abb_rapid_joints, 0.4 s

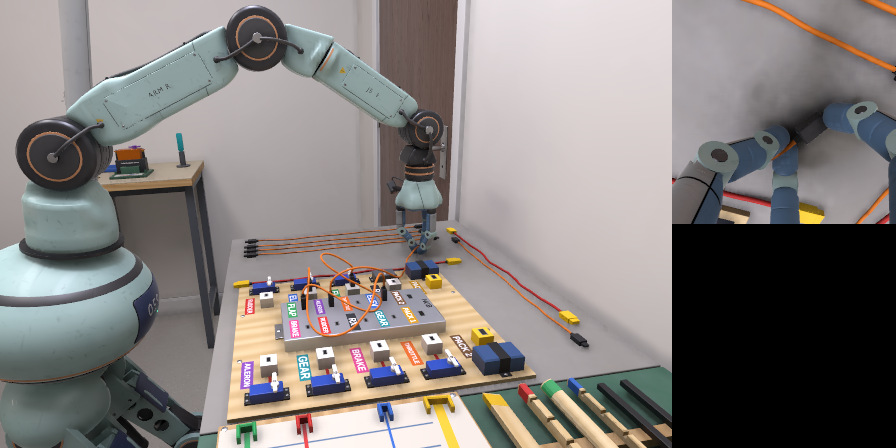R joints -2 49 67 0 55 10, 614 21 16, 1 0 -100, 99 -14 1, 18, tips 0 -5 148, 33 19 148, -6 5 148. Torso joints 270. Base. Camera 302 -831 367, 15 94 -31, 98 -17 -4
MoveAbsJ [-1.9,49.3,67.5,-0.3,54.8,10.2], vmax, fine, tool0;
g_MoveTo 17.8;
Set_thumb [0.0,-4.6,148.0];
Set_index [33.5,19.2,147.5];
Set_middle [-5.9,4.5,148.2];
Set_torso [270.0];
Set_base [0.0,0.0,0.0];

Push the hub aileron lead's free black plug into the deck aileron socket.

MoveAbsJ [-1.9,49.6,67.3,-0.4,54.8,10.2], vmax, fine, tool0;
g_MoveTo 20.2;
Set_thumb [0.0,-7.7,146.6];
Set_index [29.7,17.6,145.1];
Set_middle [-9.9,4.5,146.0];
Set_base [0.2,0.0,0.0];
